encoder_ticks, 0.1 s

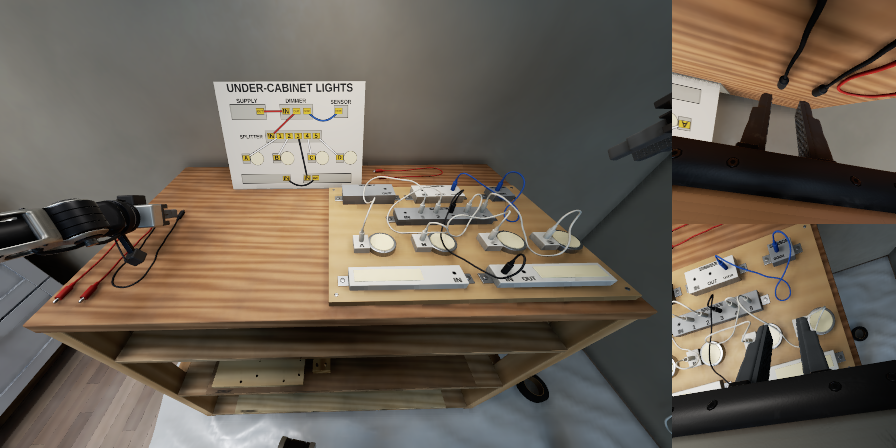R joints 125 70 -105 92 -88 74 17, 531 -400 254, 57 5 -82, 8 -100 0, 26. L joints 96 90 -117 104 -149 30 68, 500 509 45, 80 20 -57, -24 97 0, 26. Torso joints 399. Base. Head 8 41. Camera 123 12 400, 75 11 -66, 15 -99 0
3469,2844,848,3093,1051,2888,2246,26,3142,3070,718,3233,352,2385,2820,26,399,0,0,2048,2145,2515

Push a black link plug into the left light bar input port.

3469,2843,848,3092,1051,2889,2246,26,3138,3059,716,3221,349,2380,2828,26,399,0,0,2048,2145,2515
